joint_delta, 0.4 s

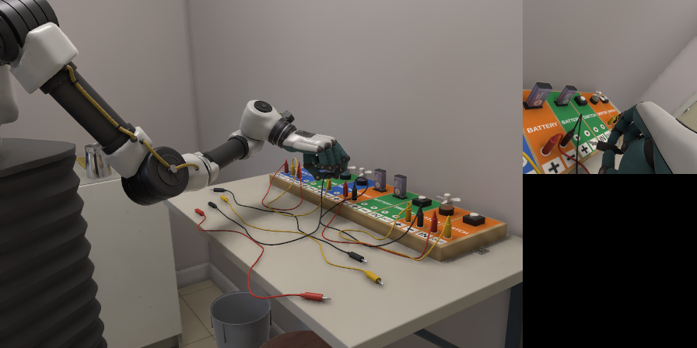R joints 20 24 76 -38 -88 84, 453 -565 954, 3 -41 -91, -3 -91 41, 1, tips 18 35 106, 19 57 108, 6 44 66, -10 42 58, -21 40 53. Torso joints 412. Base. Camera -508 -877 1261, 85 44 -28, 45 -89 -5

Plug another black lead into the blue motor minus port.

R505482484430590267499t500502499i500498499m500500500r500500500l500500500
